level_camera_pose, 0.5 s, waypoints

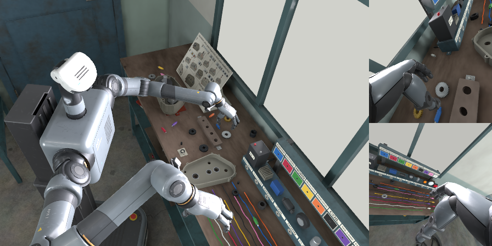R 103 854 400, 0 100 0, 100 0 -9, 96, tips 17 -13 122, 29 106 123, 6 107 125, -18 107 121. L 280 1223 1085, 1 100 0, -96 1 29, 56, tips 16 -10 124, 27 -83 125, 6 -83 125, -13 -40 67. Base. Camera 1303, 4 75 66, 100 -5 0
R526713350500600500600500491096t500500500i500500500m500500500r500500500 L570806521501600500404501529056t500500500i500500500m500500500r500500500 B500500500

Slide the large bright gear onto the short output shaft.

L573808519501600500404501528057
